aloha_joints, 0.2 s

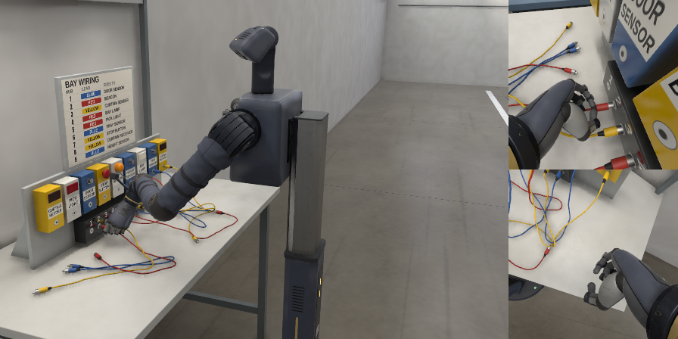R joints -34 66 42 110 78 -95 17, 310 -489 209, -50 21 -84, 84 -12 -53, 10, tips 18 29 107, 17 65 108, 6 43 75, -10 40 66, -22 39 60. L joints 40 2 -59 67 -1 -95 158, 607 58 36, 54 -18 -82, 7 -96 25, 0, tips 17 -37 106, 20 -55 108, 7 -45 63, -10 -43 56, -22 -41 51. Torso joints 831. Base. Camera -419 1534 803, 29 -91 -29, -95 -31 2
[0.705, 0.036, -1.024, 1.163, -0.013, -1.652, 2.752, 0.00, 0.017, -0.037, 0.106, 0.020, -0.055, 0.108, 0.007, -0.045, 0.063, -0.010, -0.043, 0.056, -0.022, -0.041, 0.051, -0.599, 1.146, 0.734, 1.924, 1.361, -1.657, 0.290, 0.11, 0.018, 0.029, 0.107, 0.017, 0.065, 0.108, 0.006, 0.043, 0.075, -0.010, 0.040, 0.066, -0.022, 0.039, 0.060, 0.831, 0.000, 0.000, 0.000]

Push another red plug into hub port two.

[0.726, 0.020, -1.017, 1.124, -0.013, -1.632, 2.742, 0.00, 0.018, -0.045, 0.102, 0.021, -0.046, 0.104, 0.007, -0.045, 0.063, -0.010, -0.043, 0.057, -0.021, -0.042, 0.052, -0.596, 1.151, 0.726, 1.918, 1.363, -1.652, 0.290, 0.11, 0.018, 0.028, 0.107, 0.017, 0.066, 0.108, 0.006, 0.044, 0.075, -0.010, 0.040, 0.066, -0.021, 0.039, 0.060, 0.831, 0.000, 0.000, 0.000]
